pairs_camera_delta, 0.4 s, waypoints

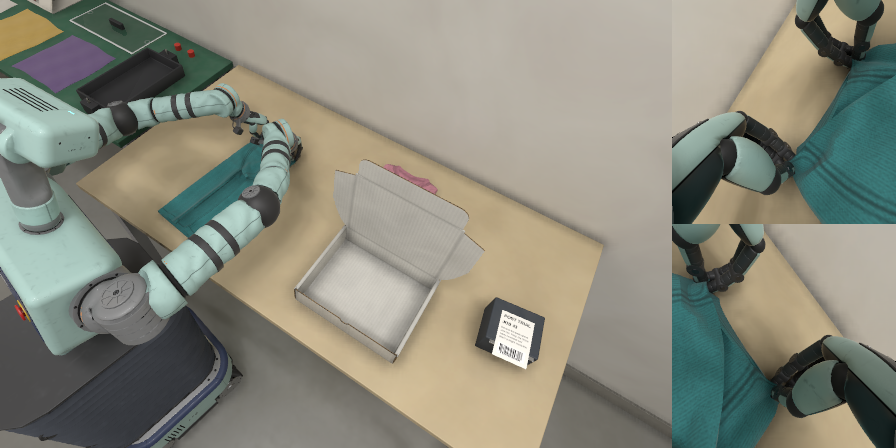R -138 -206 1242, -8 58 81, 41 -72 56, 0, tips 12 39 101, 18 47 105, 2 47 105. L -248 -280 1284, -9 57 82, -81 43 -39, 0, tips 11 -40 101, 17 -48 105, 4 -46 104. Base. Camera 1745, 5 -55 -84

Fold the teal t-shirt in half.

R: position x=-4 y=-2 z=-14 rotation rx=+0.4 ry=+0.2 rz=-0.7 thumb thumb_x=+5 thumb_y=+23 thumb_z=-13 index index_x=-2 index_y=-21 index_z=-11 middle middle_x=+1 middle_y=-10 middle_z=-5 | L: position x=-4 y=-4 z=-14 rotation rx=+0.2 ry=+0.5 rz=-0.3 thumb thumb_x=+6 thumb_y=-20 thumb_z=-12 index index_x=-1 index_y=+20 index_z=-10 middle middle_x=+1 middle_y=+9 middle_z=-5
